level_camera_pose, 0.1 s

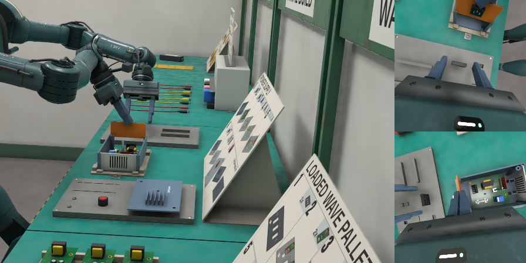R -177 408 1530, 53 85 -1, -2 0 -100, 2. L -159 436 1664, -1 82 -57, -100 0 1, 60. Base. Camera 508, 1 27 96, 100 -5 0
R456602632553585499498500400002 L460609666499582443400500501060 B500500500

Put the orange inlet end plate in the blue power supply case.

R456604632553585499498500400000
